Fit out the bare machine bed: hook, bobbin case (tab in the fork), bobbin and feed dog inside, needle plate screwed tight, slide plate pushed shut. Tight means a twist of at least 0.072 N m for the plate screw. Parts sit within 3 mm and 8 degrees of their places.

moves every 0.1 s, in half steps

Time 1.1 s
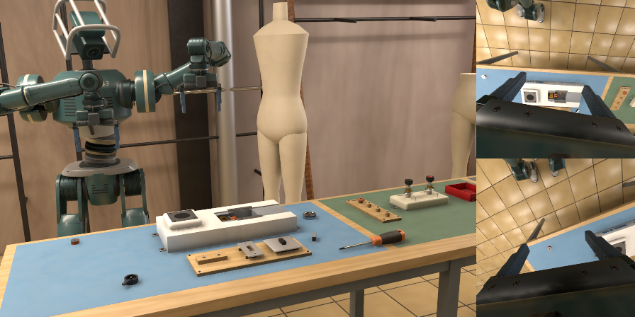C514 R385581628499600500599501516110e312539629 L469556661501600499599499517110e482509735

hold
B501501500
B502503501
B504506502
B507510502
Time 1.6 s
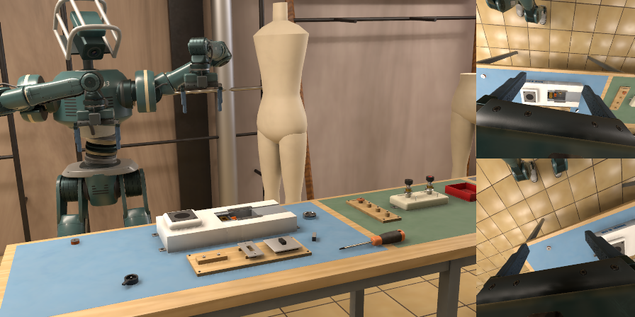C514 R387581627499600500599501517110e313539628 L470556661501600499599499517110e483509735

B510514503
B512517504
B514520505
B516523505
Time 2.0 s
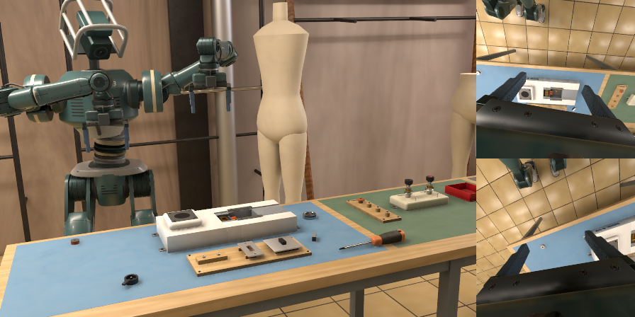C514 R395581624499600500598501518110e322539624 L479556658501600499598499518110e491509732

B518525506
B520528507
B521530507
B522533507
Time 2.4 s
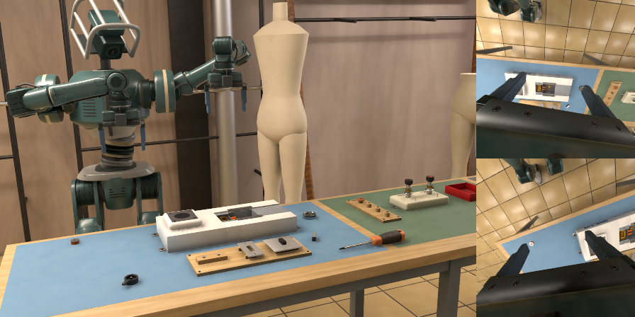C514 R410581619499600500598501519110e336539618 L493556655501600499598499520110e503509729

B524535508
B526536509
B527538509
B527539509
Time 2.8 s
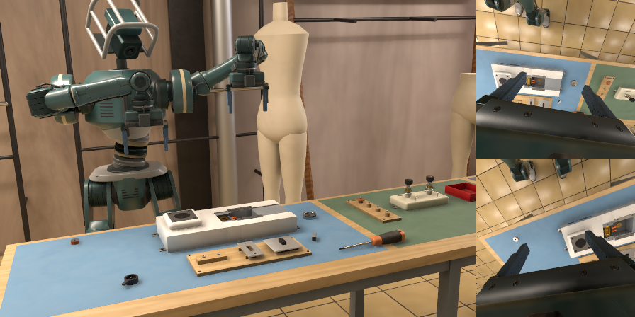C514 R429581612499600500598501522110e356539609 L511556650501600499597499523110e520509725

B527540510
B528540510
B528541510
B529541509
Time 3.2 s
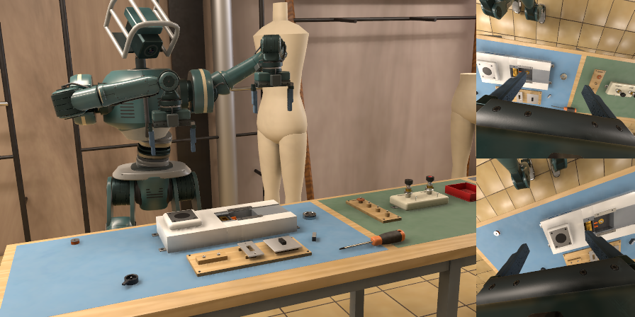C514 R451581606499600500597501525110e378539601 L532556646501600499597499525110e539509721

B528541509
B528540510
B528540510
B527538509
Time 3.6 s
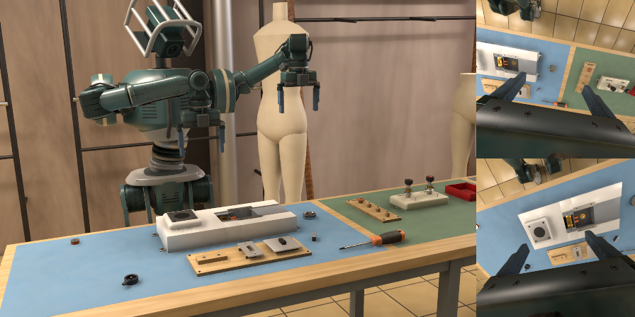C514 R471581600499600500596501527110e400539593 L551556643501600499596499528110e557509717

B526537508
B524535508
B523534508
B522532508
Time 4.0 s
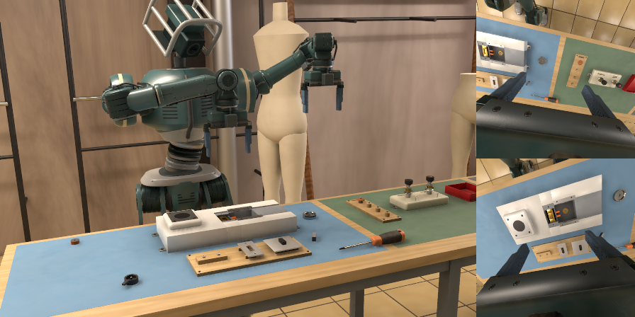C514 R493581595499600500595501530110e420539586 L572556639501600499595499530110e574509714

B521529507
B519526506
B517524506
B514521505
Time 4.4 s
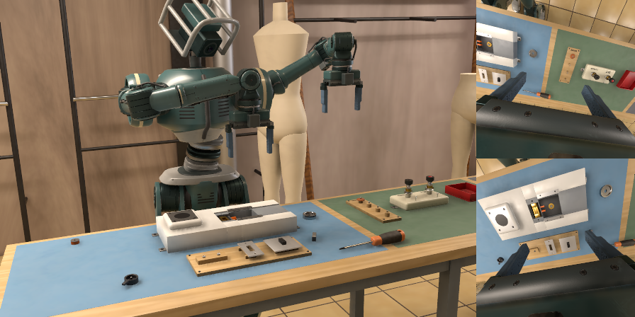C514 R509581591499600500595501532110e436539581 L586556637501600499595499532110e587509712

B512518504
B510515503
B509512503
B506508502
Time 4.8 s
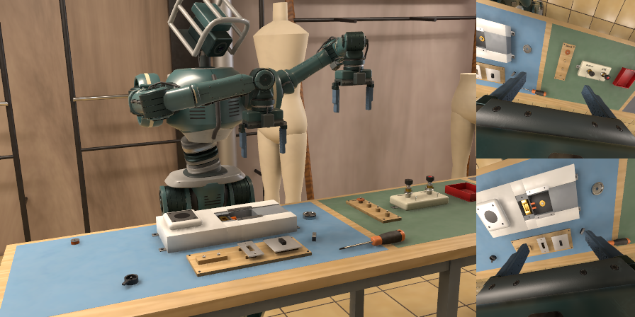C514 R517581590499600500595501533110e445539579 L594556637501600499594500533110e595509711

B504505501
hold
hold
hold
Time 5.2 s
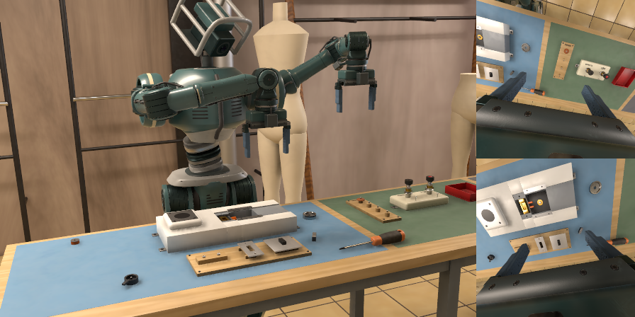C514 R519581589499600500595501533110e446539578 L596556636501600499594499533110e596509711

R482510487500504500500 L491518496
R462520471500508500460 L479538492500500500460
R438534449500514500460 L464564487500500500460
R421542436500518500460 L455582483500500500460
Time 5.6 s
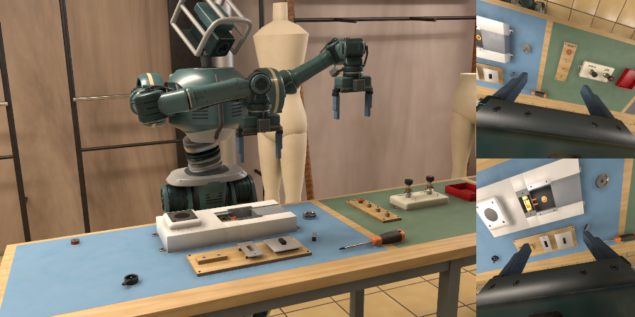C514 R514584585499600500596501529102e438542576 L593561635501600499594499533105e597510710

R408550427500520500460 L447598482499500502460
R404550426500520500461 L446602480
R402552425500520500500 L444604479
R401552422500522500500 L444604479500502500500
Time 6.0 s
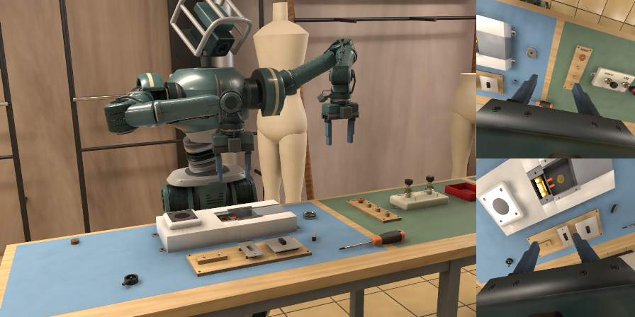C514 R492596569499600500599500513062e417548574 L581585630501600499594500533064e599511701

R403552423500522500500 L444604479
R403552423500522500500 L444604479499500502500
R403552423500520500500 L444604479
R404550421498520499500 L445604477500500500500
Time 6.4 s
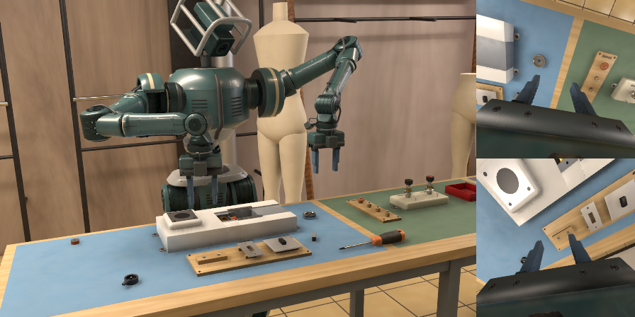C514 R471607553500600501600500497050e400552578 L569607626500600500595500532060e599509680

R403550423498522499500 L448598478500500500500
R403550423499522502500 L454588481
R403552423499522502500 L465566485
R405552424500520500500 L476544489
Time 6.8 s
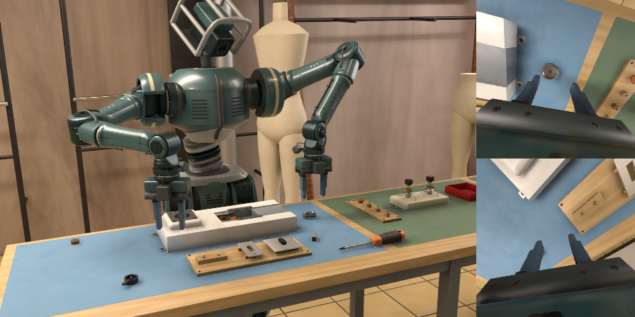C514 R450618537500600500598500482050e391556582 L559626622500600500595500532060e595515658

R406550426498520499500 L488524493
R414544434498518499500 L495512496e506518496
R434534449498514499500 L499504497
R456522464500510500500
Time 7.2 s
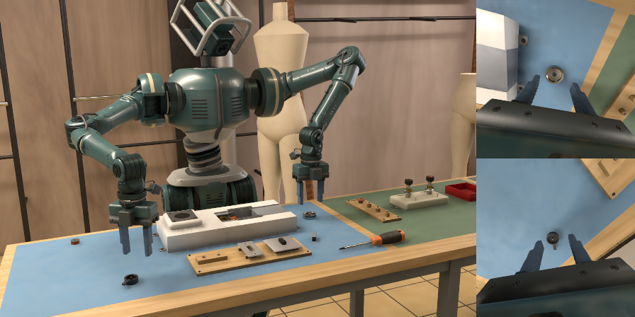C514 R432627523500600500595500469050e389559583 L557629621500600500595500532060e595518655

R477512481500506500500
R491506490
hold
hold
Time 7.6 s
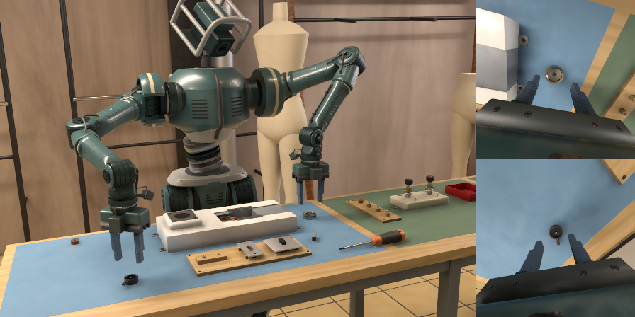C514 R429629520500600500594500467050e390559583 L557629621500600500595500532060e595518655

hold
hold
L499532497500500500493
L497560497
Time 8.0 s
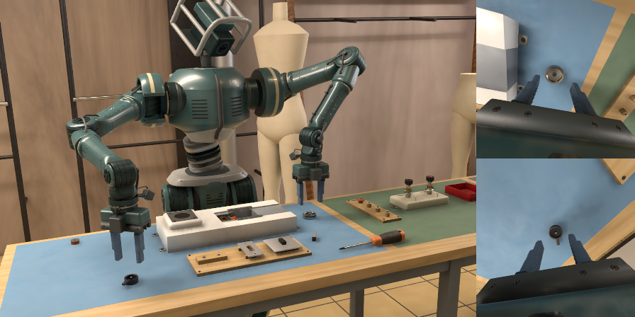C514 R429629521500600500594500467050e390559583 L557631621500600499595500532057e594520653

L497560497e485530456
L499538497e478506462
L500518500e483496477
Le493496491
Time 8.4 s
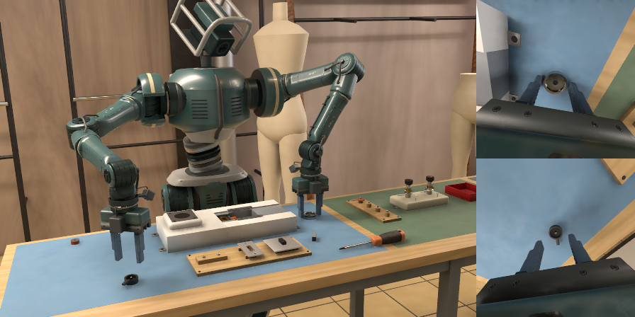C514 R429629520500600500594500467050e390559583 L557640621500600500595500532053e591523646

hold
hold
L500500500500500500481
hold
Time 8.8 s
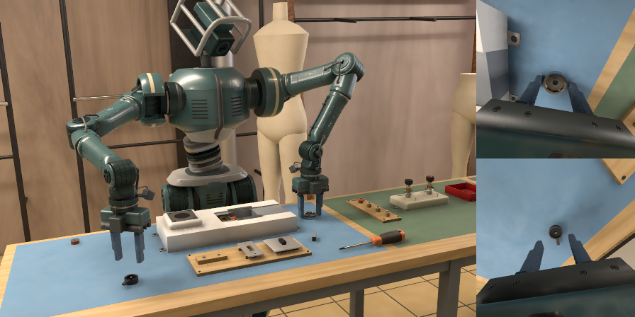C514 R429629520500600500594500467050e390559583 L557640620500600500595500532053e591523645

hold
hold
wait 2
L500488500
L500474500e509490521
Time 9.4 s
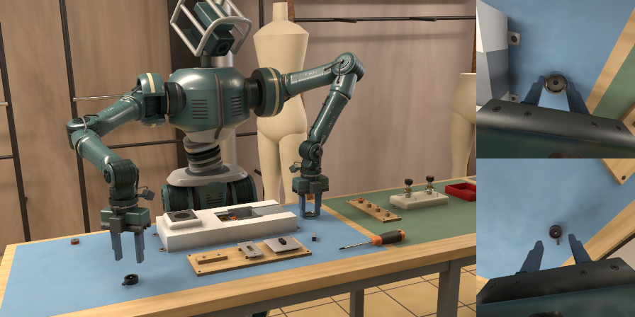C514 R429629520500600500594500467050e390559583 L557640620500600500595500532043e591523646

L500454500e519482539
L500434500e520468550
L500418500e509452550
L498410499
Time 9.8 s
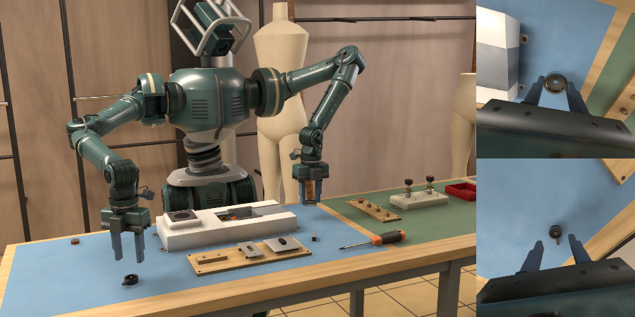C514 R429629521500600500594500467050e390559583 L557627621500600499595500532043e594516655

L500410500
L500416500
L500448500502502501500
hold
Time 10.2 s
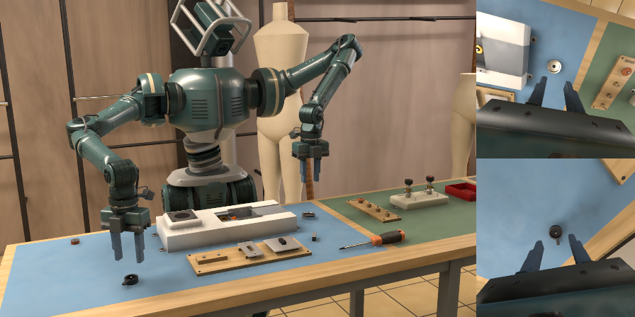C514 R429629521500600500594500467050e390559583 L557611621500600499595500532034e594508665

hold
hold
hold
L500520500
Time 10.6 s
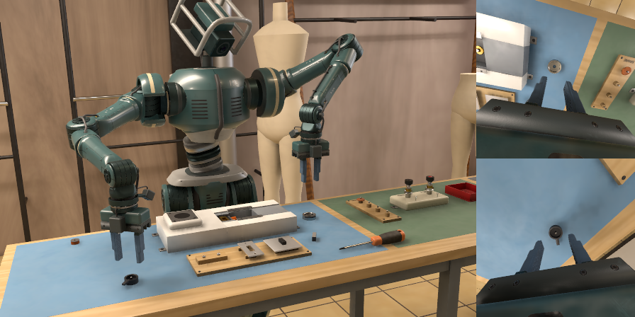C514 R429629520500600500594500467050e390559583 L557610621500600500595500532034e594508665

L499544497500500500526
L500570496e505544459
L500582496e511562459
L499572497e508554467
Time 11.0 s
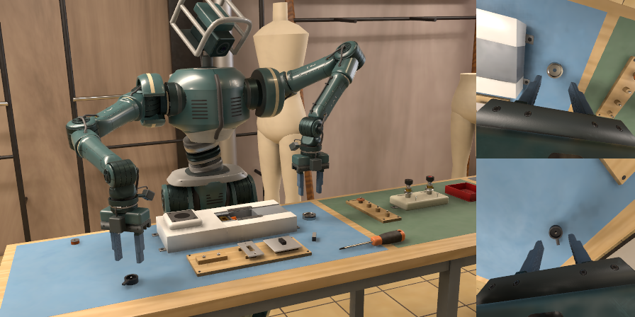C514 R429629520500600500594500467050e390559583 L557623620500600500595500531059e595516657

L499550497
L499526497
L500514500
hold
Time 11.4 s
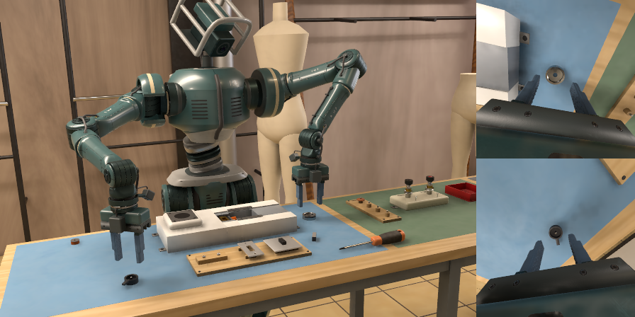C514 R429629520500600500594500467050e390559583 L557631619500600500595500531060e595521653

hold
hold
L498524499500498500493
L498548499e487522465
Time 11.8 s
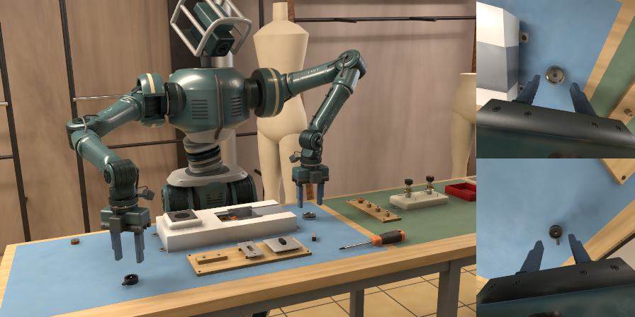C514 R429629521500600500594500467050e390559583 L557633619500600500595500532055e595522652

L498548499e474510454
L500534500e469494456
L500516500e481492476
Le493496491
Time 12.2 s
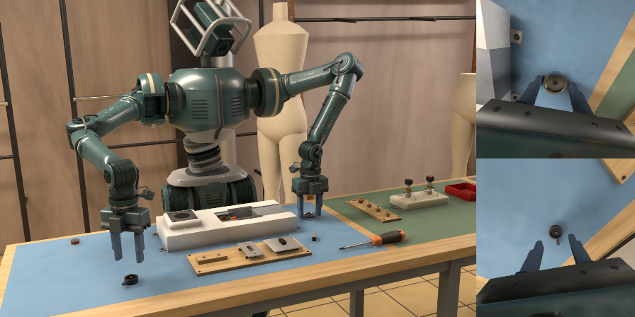C514 R429629520500600500594500467050e390559583 L556640619500600500595500532053e590523644

hold
hold
L500500500500500500481
hold
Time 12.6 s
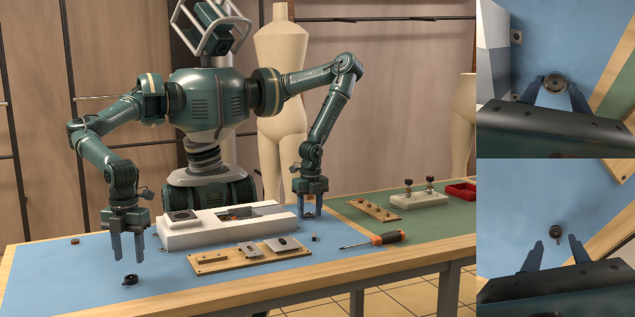C514 R429629520500600500594500467050e390559583 L557640619500600500595500532048e590523644

hold
hold
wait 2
L500488500
L500474500e511490521
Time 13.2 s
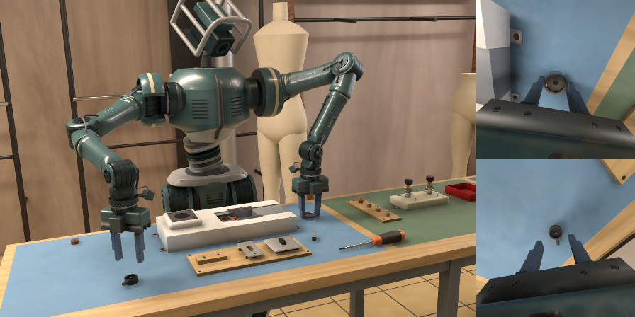C514 R429629520500600500594500467050e390559583 L557640619500600500595500532043e590522645

L498450499e526486546
L498432499e533484561
L500418500e524470562
L500414500e513458556
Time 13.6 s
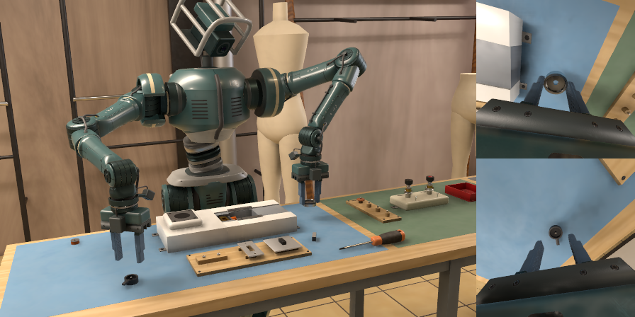C514 R429629521500600500594500467050e390559583 L557626619500600500595500532043e595518656

L500410500
L500416500
L500448500
hold
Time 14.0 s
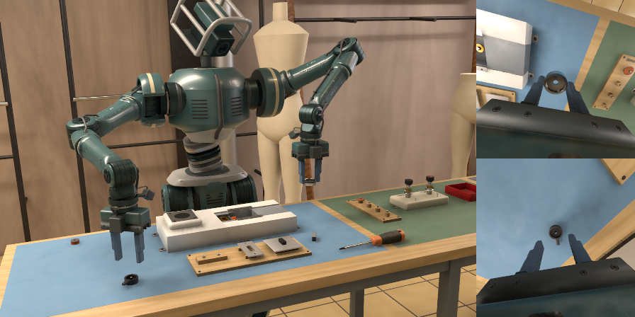C514 R429629521500600500594500467050e390559583 L556610619500600500595500532043e596511665

L500500500
hold
hold
L502498501
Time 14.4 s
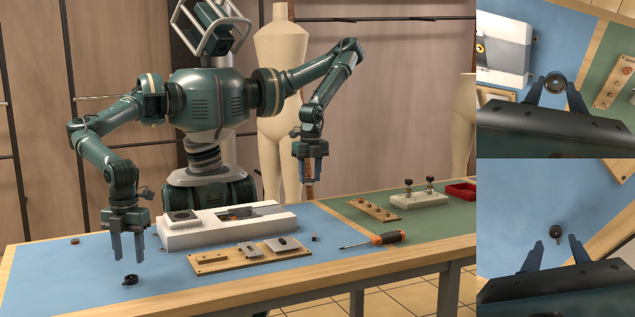C514 R429629521500600500594500467050e390559583 L556610619500600500595500532043e596510665

L508496501
L518494503
L528492504
L538488508
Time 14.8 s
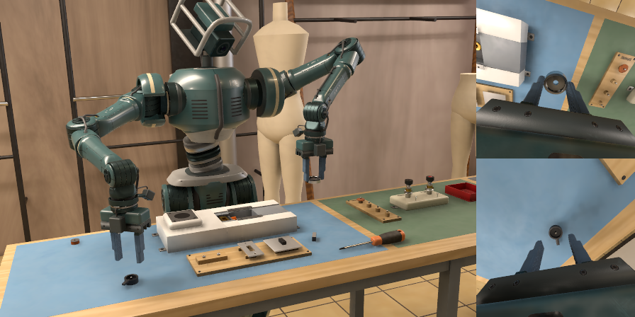C514 R429629520500600500594500467050e390559583 L561609620500600500595500532043e597511669

L544486512500498500500
L552484515e512502554
L557484519499498497500
L557482524499498497500
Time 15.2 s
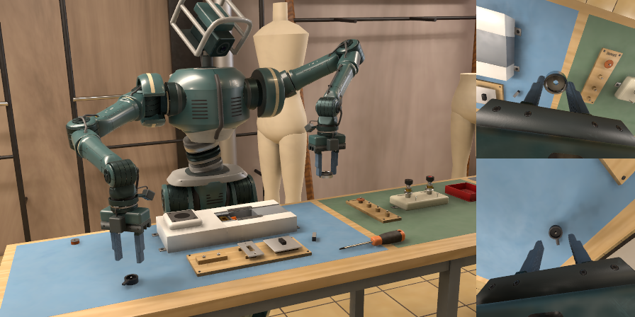C514 R429629520500600500594500467050e390559583 L572606624500600500594500534043e600512680

L555484529
L552488532e510520566
L547494535e507522562
L540498536501504498500
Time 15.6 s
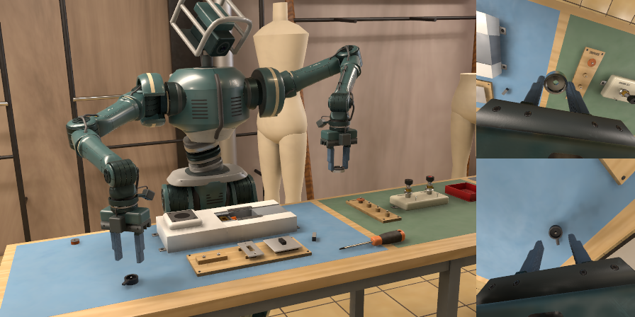C514 R429629520500600500594500467050e390559583 L582604630500600499594500534043e603517695

L531504537500508500500
L520512537500514500500e507564560
L504520529500518500500e510588548
L494520517501518498500e508602529
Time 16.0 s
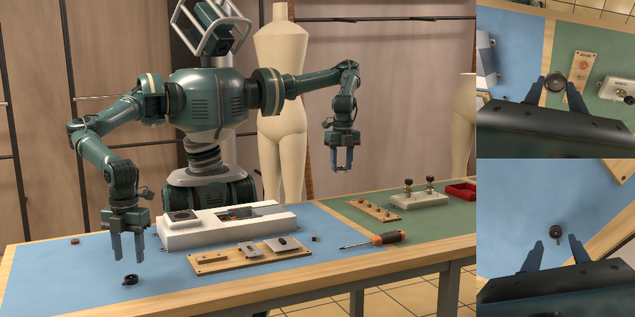C514 R429629521500600500594500467050e390559583 L586606637500600499597500525043e605530707

L493514508501512498500e505606521
L492508504500510500500e499600515
Re500498500 L487508500500514500500e497570501
L479516499500520500500e498546493
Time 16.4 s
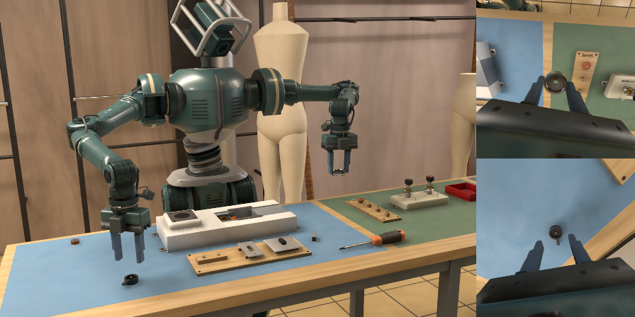C514 R429629521500600500594500467050e390560583 L583609638500600500599500514043e605550710

L471516491500524500500e500540483
L462518488500530500500e500546472
L454514481500536500500e500552461
L447512476500542500500e499556452
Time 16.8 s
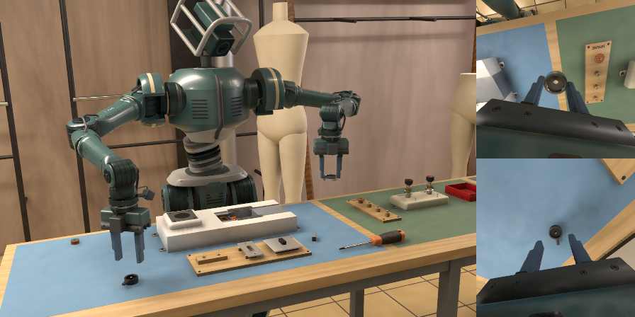C514 R429629520500600500594500467050e390559583 L575613635500600500600500491043e605560705

L443508470500546500500e496554441
L441504465500550500500e496548432
L439498464499552502500e493538427
L439494464497554501500e489530426
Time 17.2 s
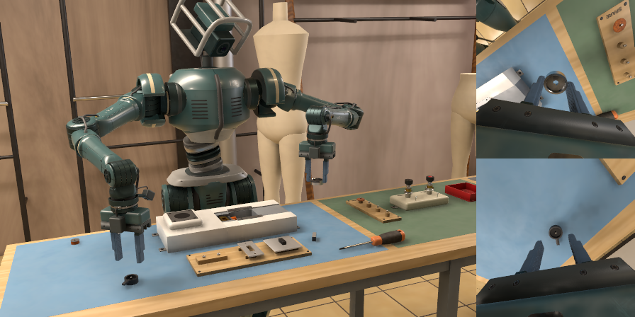C514 R429629520500600500594500467050e390559583 L562613628500600500590500456043e604570691

L441488465497554501500e489518426
L442484466500554500500e489510421
L447484470500552500500e486504424
L451482471500550500500e489498434
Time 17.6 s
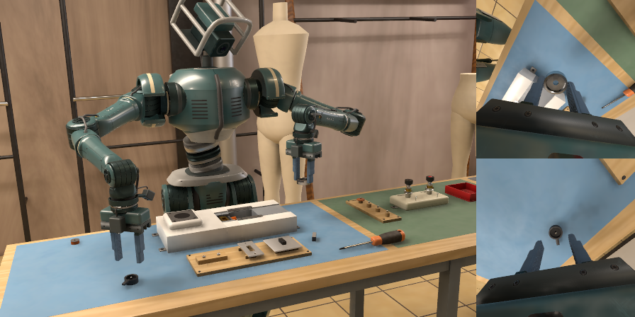C514 R429629520500600500594500467050e390559583 L550610621501600500566500425043e601573675

L458482476499546502500e489494445
L465482480499542502500e490492453
L470484484500536500500e492488459
L475484486500528500500e491486462
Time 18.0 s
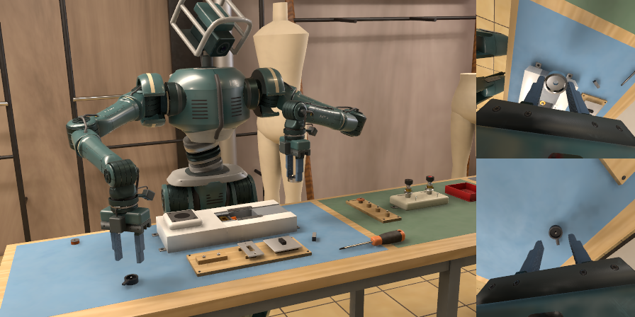C514 R429629520500600500594500467050e390559583 L543607617500600500541500409043e599571665

L483488489500522500500e495490474
L489490494500516500500e497492484
L493494497500510500500
hold
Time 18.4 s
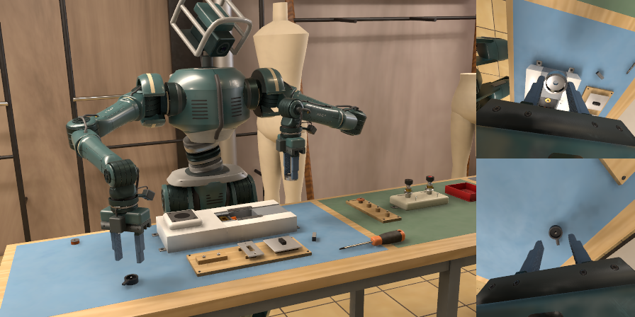C514 R429629521500600500594500467050e390559583 L541605616500600500532500405043e598569660

hold
hold
L481508493e494496483
L461518485e486492463
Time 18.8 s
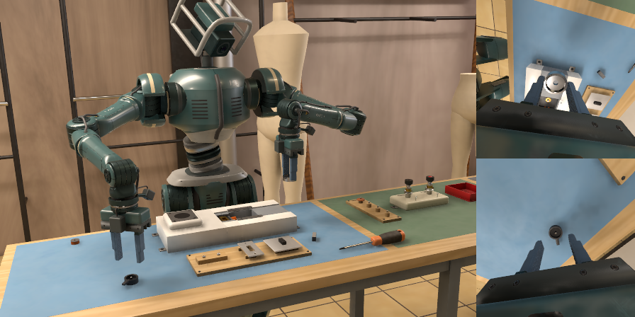C514 R429629521500600500594500467050e390559583 L538606615500600500532500405043e597569659

L434528477e475492441
L419534472e456504428
L408540467e441522424
L405542469499500502500
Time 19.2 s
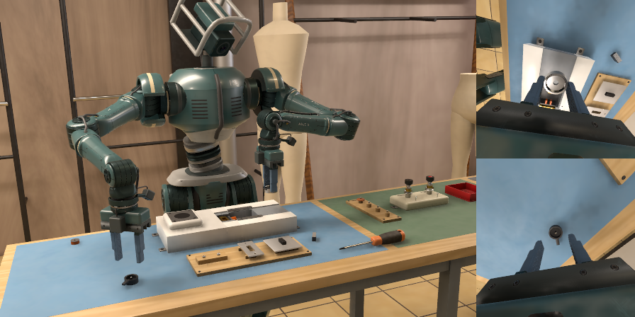C514 R429629520500600500594500467050e390559583 L521614609501600500532500405043e588570645

L407542469
L414538472
L434534477
L459528485
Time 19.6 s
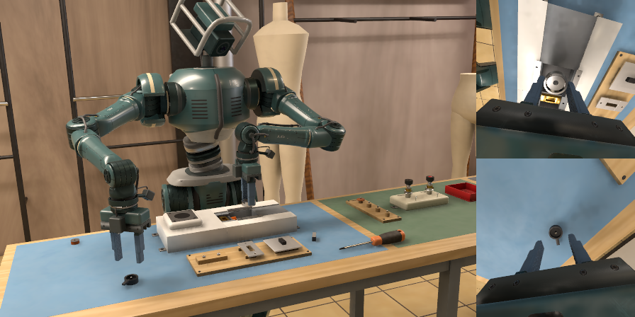C514 R429629520500600500594500467050e390559583 L505622603500600500532500405043e574576634

L481520493
L492512499
hold
hold
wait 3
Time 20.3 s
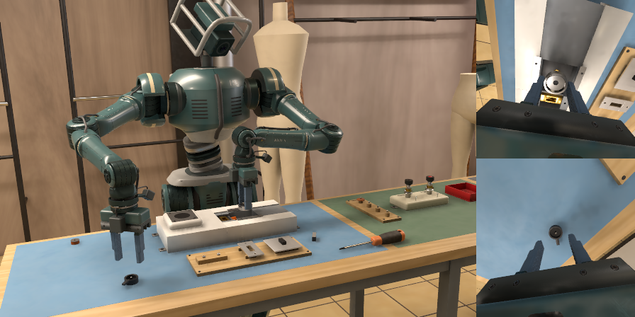C514 R429629520500600500594500467050e390559583 L503625603500600500532500405043e572578633

L498508495500498500500
L496518492
L496536494500498500500
L498546499
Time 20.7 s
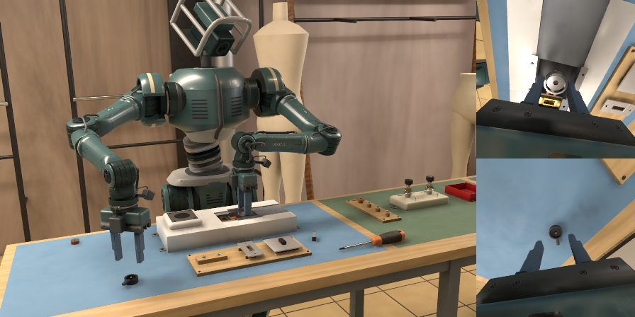C514 R429629520500600500594500467050e390559583 L503630602500600500533500406043e571579633

L499542502
L500526500
L500518500
L500512500
